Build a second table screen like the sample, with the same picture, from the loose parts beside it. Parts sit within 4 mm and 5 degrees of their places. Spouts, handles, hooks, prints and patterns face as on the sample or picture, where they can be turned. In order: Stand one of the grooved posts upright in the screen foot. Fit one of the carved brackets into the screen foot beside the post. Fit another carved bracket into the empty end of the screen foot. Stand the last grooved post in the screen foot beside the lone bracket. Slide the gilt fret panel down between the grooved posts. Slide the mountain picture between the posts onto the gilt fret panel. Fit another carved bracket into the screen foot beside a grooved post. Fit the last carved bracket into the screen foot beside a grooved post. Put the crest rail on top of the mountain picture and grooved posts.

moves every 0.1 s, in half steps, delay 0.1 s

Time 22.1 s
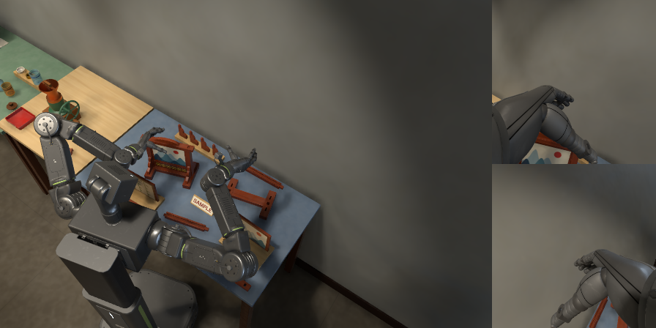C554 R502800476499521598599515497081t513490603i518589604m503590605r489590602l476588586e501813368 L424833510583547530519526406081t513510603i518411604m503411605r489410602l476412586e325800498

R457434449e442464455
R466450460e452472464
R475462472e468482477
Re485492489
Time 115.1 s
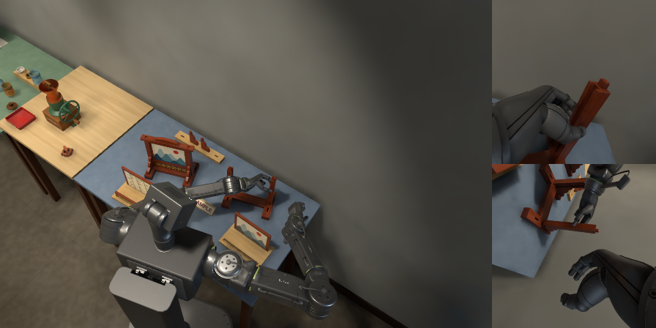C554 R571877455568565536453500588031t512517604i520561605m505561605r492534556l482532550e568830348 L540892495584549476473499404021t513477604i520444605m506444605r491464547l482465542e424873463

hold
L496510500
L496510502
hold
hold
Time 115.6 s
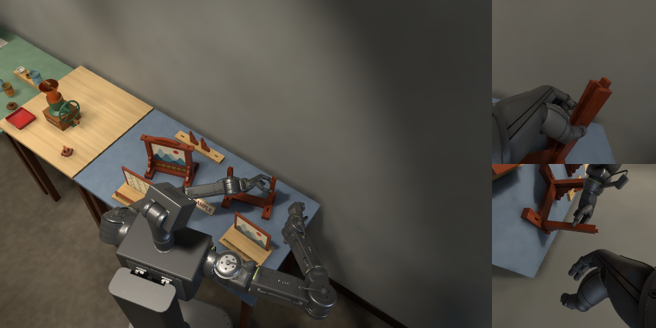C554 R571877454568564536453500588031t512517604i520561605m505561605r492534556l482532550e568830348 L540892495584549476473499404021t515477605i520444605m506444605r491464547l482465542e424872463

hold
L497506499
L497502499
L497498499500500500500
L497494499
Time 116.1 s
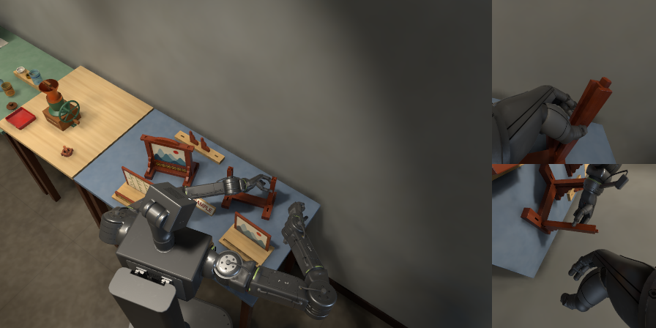C554 R571877455568565536453500588031t512517604i520561605m505561605r492534556l482532550e568830348 L540892495584549476473499404021t515477605i520444605m506444605r491464547l482465542e424872463

L497492499
L497492497
L497492497
hold
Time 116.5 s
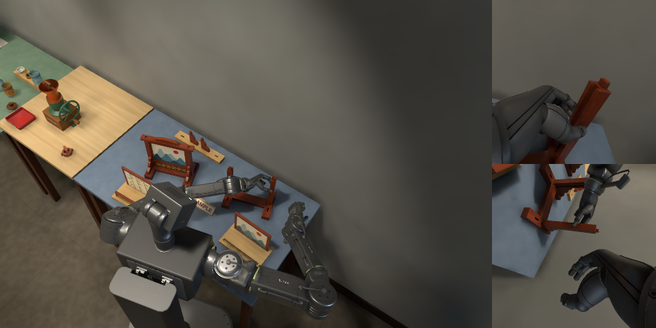C554 R571877455568565536453500588031t512517604i520561605m505561605r492534556l482532550e568830348 L540891495584549476473499404021t514477605i520444605m505444605r491464547l482465542e423872463

hold
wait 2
L496500502499502498500
L496502502497504499500
L496508502t500478492
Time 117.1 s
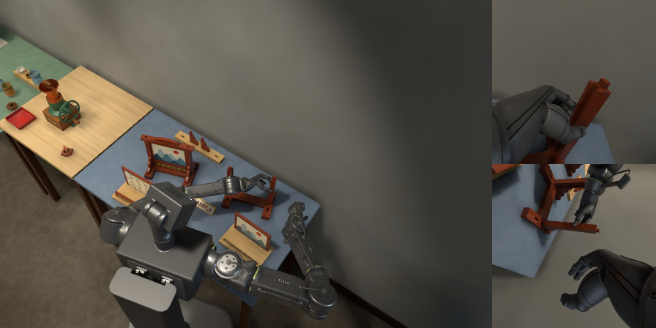C554 R571877455568565536453500588031t512517604i520561605m505561605r492534556l482532550e568830348 L540891495584548476473499404021t513477605i520444605m505444605r491464547l482465542e423872464

L496512500
L497510499
L497508499
hold
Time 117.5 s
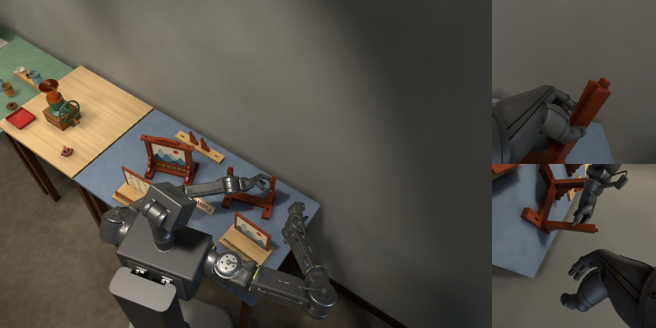C554 R571877454568564536453500588031t512517604i520561605m505561605r492534556l482532550e568830348 L540892495584548474471498404021t514477604i520444605m506444605r491464547l482465542e423871464

hold
L497506499
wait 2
L497508499t501468486i498517493m499515493l500500501
L497512499t503460478i497522490m499520490
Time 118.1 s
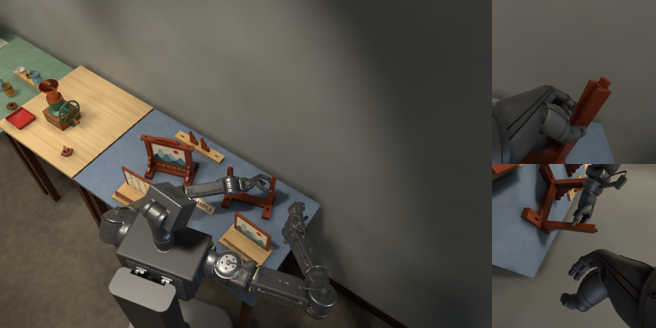C554 R571877454568564536453500588031t512517604i520561605m505561605r492534556l482532550e568830348 L540893495584548474471499404020t514477604i520444605m506444605r491464547l482465542e423872464

L497518499498500501500
L497522499t503459477i496522491m497521490
L496524502
L496528502
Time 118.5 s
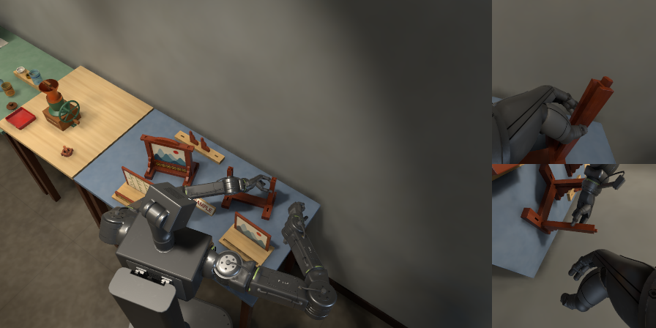C554 R571877454568564536453500588031t512517604i520561605m505561605r492534556l482532550e568830348 L540894495584547474471498404019t516477604i524446605m507445604r491464547l481465543e424872463

L496530502
L498532501499498503500
L498534501t501457476i491520492l500500499e507504495
L498534501e506500498
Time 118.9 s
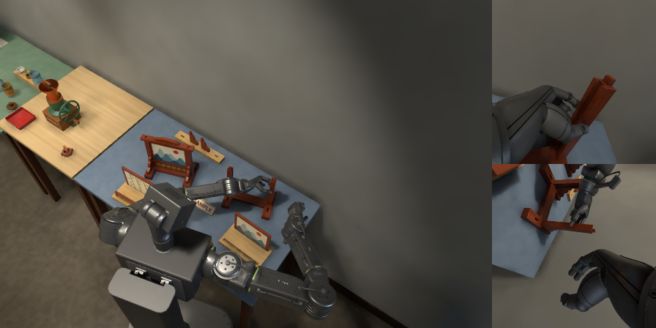C554 R570877454568564536453500588031t512517604i520561605m505561605r492534556l482532550e568830348 L540896495584547474471498404019t518478605i526446605m504445604r491464547l481465543e424873463

L498528501e504496500
L498524501e503496501
L497518499e503498501
L497512499e503498501
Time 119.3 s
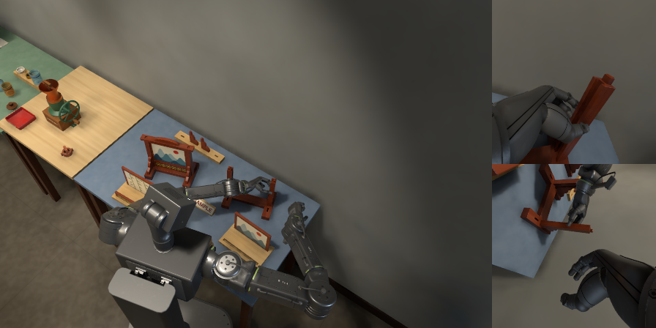C554 R570877454568564536453500588031t512517604i520561605m505561605r492534556l482532550e568830348 L540898495585547474472498404019t520477604i524445605m503445604r491464547l481465542e424872463

L499504498e501498502
L499498498e502496504
L499496498
L499498498
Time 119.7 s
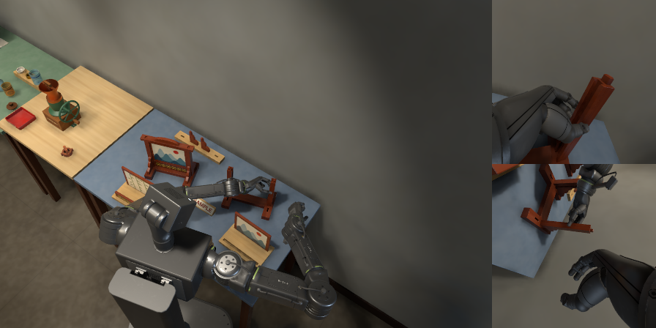C554 R571877455568565536453500588031t512517604i520561605m505561605r492534556l482532550e568830348 L540898495584547474472498404019t518477605i524445605m503445604r491464547l481465542e424871464

hold
hold
Lt500476492i496511497m501511496
Lt501500500i500501500m500501500
Lt500501500i500499500m500499500
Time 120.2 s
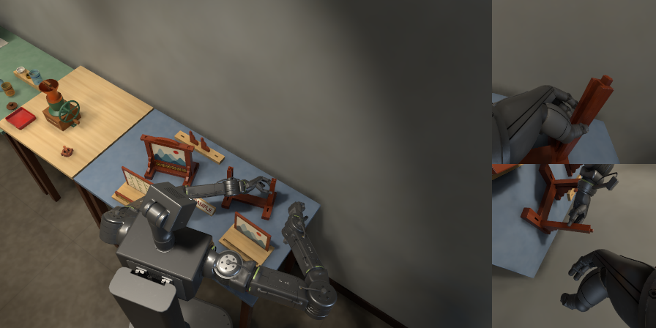C554 R571877455568564536453500588031t512517604i520561605m505561605r492534556l482532550e568830348 L540897495584548474472497404021t518478605i523444606m503444605r491464547l481465542e424871464

Lt500501500i501498500m500499500
Lt499501500i500498500m500498500
Lt500501500i500497500m500498500
R497498499 Lt497504500i499497500m500494500r500500502l501501503
L497496499t496503500i498498500m501496500r500501503l500501502
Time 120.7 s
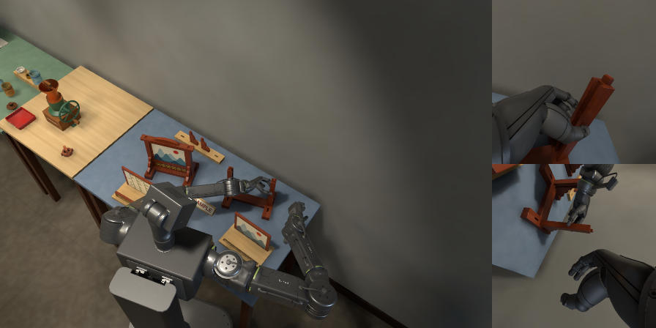C554 R571877455568565536453500588031t512517604i520561605m505561605r492534556l482532550e568830348 L540898495584548474472497404028t518481605i523441606m503441605r491464547l481465543e424871464

Lt496501500i497499500m502498500r500502506l500501504
Lm502501500r500501503l501502503
Lt498499500l501502503
Lr500500502l501501503
Ll501500503
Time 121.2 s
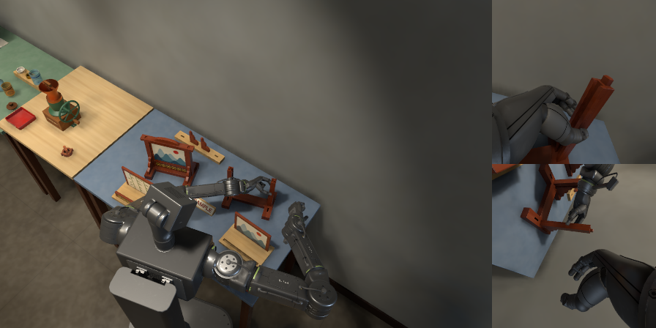C554 R571877455568565536453500588031t512517604i520561605m505561605r492534556l482532550e568830348 L540897495584548474472497404030t513482605i520440606m505439605r491466553l482468548e424871464

hold
L495494498r500500502l500500501
L489492500
L479484502
L467472503
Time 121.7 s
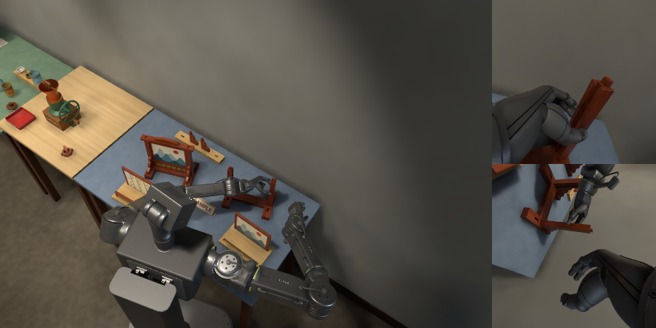C554 R571877455568565536453500588031t512517604i520561605m505561605r492534556l482532550e568830348 L539896496584548474472497404030t513482605i520440606m505439605r491466555l482468550e422871465

L453456502
L441438499503500503500
L431420492504500505500e431474538
L428404483505502507500
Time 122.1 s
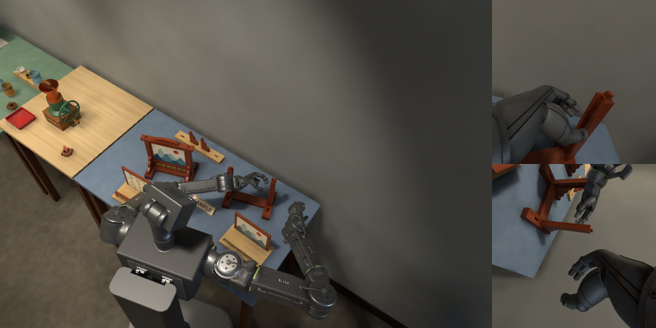C554 R571877455568565536453500588031t512517604i520561605m505561605r492534556l482532550e568830348 L530887496583549475472498404030t513482605i520440606m505439605r491466555l482468550e413870469

L426394475506502508500
L426388473506502508500
L425384471507502510500e439440537
L425384471507504510500e443434535
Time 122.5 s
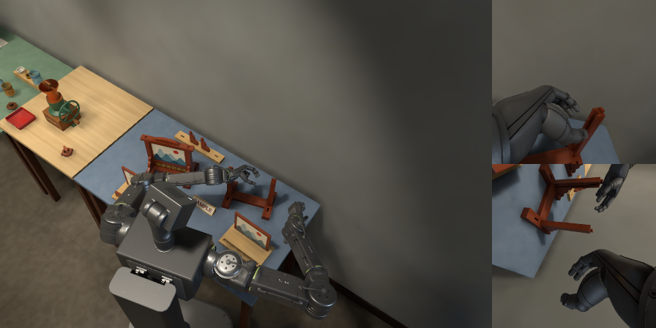C554 R571877455568565536453500588031t512517604i520561605m505561605r492534556l482532550e568830348 L518869492581554477472500404030t513482605i520440606m505439605r491466555l482468550e402862476

L424384469507504510500e446430532
L424384469507504510500e451428527
L424384469507502510500e454426524
L425384471507502510500e458424520
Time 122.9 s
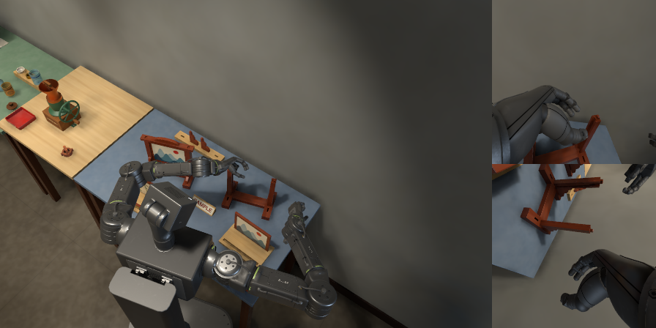C554 R571877455568565536453500588031t512517604i520561605m505561605r492534556l482532550e568830348 L505850488577560478471502404030t513482605i520440606m505439605r491466555l482468550e393850481

L423392472507502510500e454426515
L417406474507504510500
L407428476505504511500
L396456481505506513500e408440489
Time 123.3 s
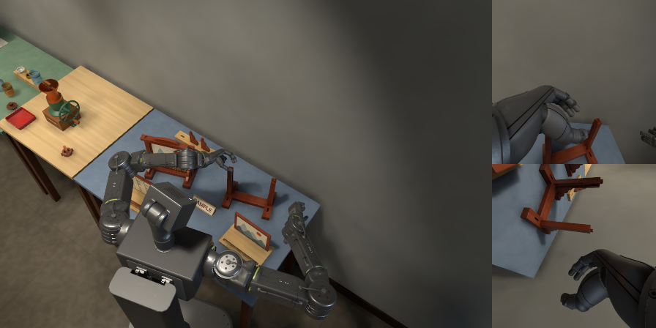C554 R571877455568565536453500588031t512517604i520561605m505561605r492534556l482532550e568830348 L492834484573565480470504405030t513482605i520440606m505439605r491466555l482468550e384839482

L385484484504506514500e388452476
L375508488504506514500e373470461
L370524490504508514500e368488445
L368532491502508514500e369498432
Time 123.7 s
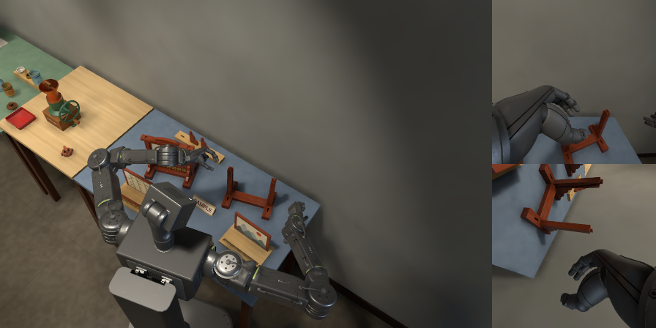C554 R571877455568565536453500588031t512517604i520561605m505561605r492534556l482532550e568830348 L472834482567571480466505406030t513482605i520440606m505439605r491466555l482468550e364833477

L366534492503508516500e372502419
L368536491503508516500
L369536493504508516500
L369536493504508516500
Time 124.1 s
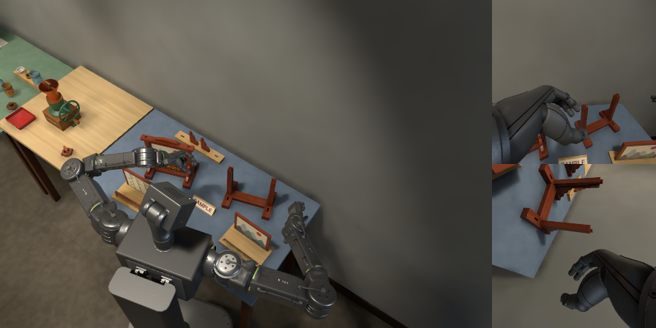C554 R571877455568565536453500588031t512517604i520561605m505561605r492534556l482532550e568829348 L449840481560577478462504408030t513482605i520440606m505439605r491466555l482468550e342833462

L366536492503508516500
L366536492503508516500
L371540494504508514500
L379548497504506514500
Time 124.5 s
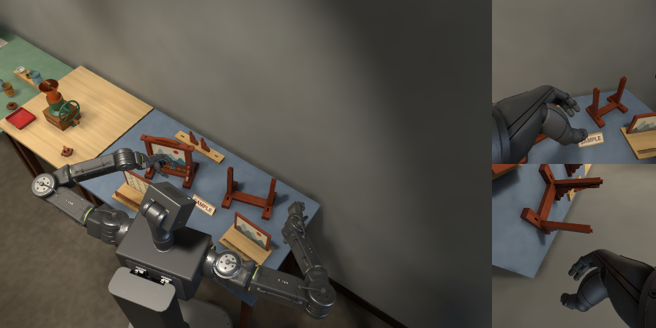C554 R571877455568564536453500588031t512517604i520561605m505561605r492534556l482532550e568829348 L427847480552582478457503410030t513482605i520440606m505439605r491466555l482468550e325825439

L390562503504506514500e465460391
L403576506504506514500
L413590511505504511500
L419602515505504511500
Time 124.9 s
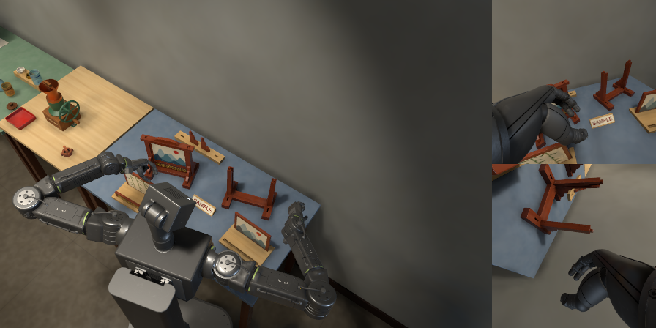C554 R571877455568565536453500588031t512517604i520561605m505561605r492534556l482532550e568830348 L410859482546586478454502411030t513482605i520440606m505439605r491466555l482468550e321819423

L425610517505504511500
L427614518505504513500
L429614517505504513500
L429614517505504513500
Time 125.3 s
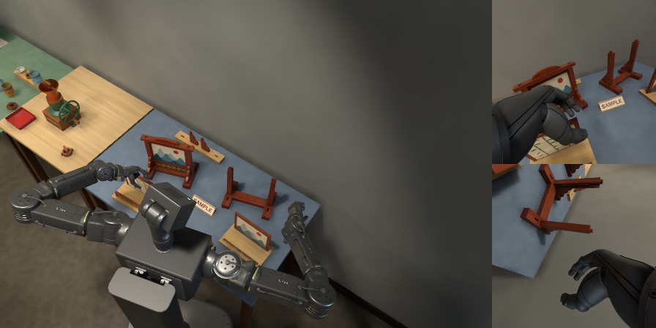C554 R571877455568564536453500588031t512517604i520561605m505561605r492534556l482532550e568830348 L397879485540589479452501412030t513482605i520440606m505439605r491466555l482468550e320818421

L429612517505504513500
L429612517505504511500
L431610516505504511500
L436608514505504511500
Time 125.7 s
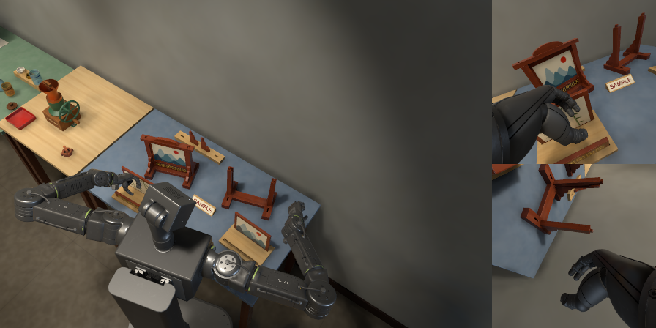C554 R571877455568565536453500588031t512517604i520561605m505561605r492534556l482532550e568830348 L385898489534592481450501413030t513482605i520440606m505439605r491466555l482468550e321822425

L448600511505502511500
L462586507
L476564504502502506500
L487544499
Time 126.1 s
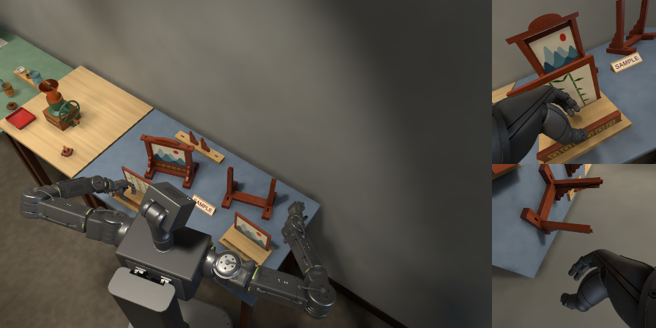C554 R570877455568565536453500588031t512517604i520561605m505561605r492534556l482532550e568830348 L378913491530594482449500414030t513482605i520440606m505439605r491466555l482468550e322827430

L495526498
hold
hold
hold
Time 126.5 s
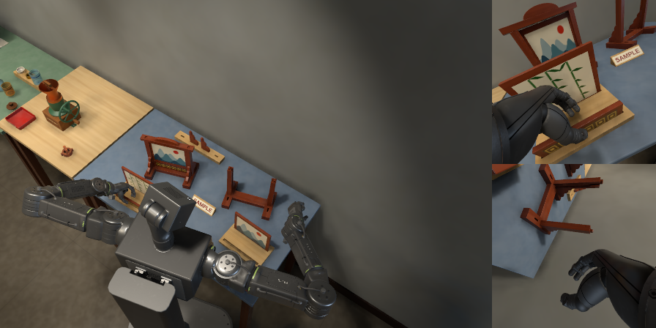C554 R571877455568564536453500588031t512517604i520561605m505561605r492534556l482532550e568830348 L378917491529594482449500414030t513482605i520440606m505439605r491466555l482468550e322828431

hold
hold
hold
L501498497
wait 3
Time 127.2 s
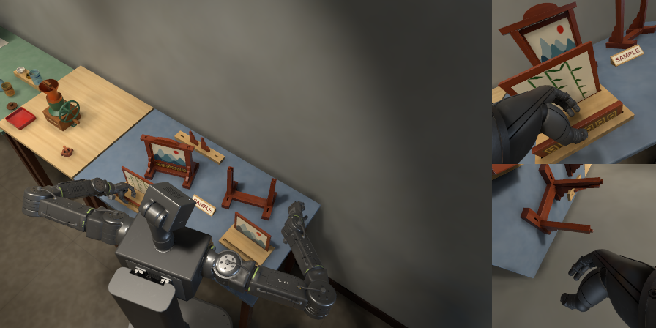C554 R571877455568564536453500588031t512517604i520561605m505561605r492534556l482532550e568830348 L378917491529594482449500414030t513482605i520440606m505439605r491466555l482468550e322828431

L503506497502500499500
L505516496
L507528495
L505538496
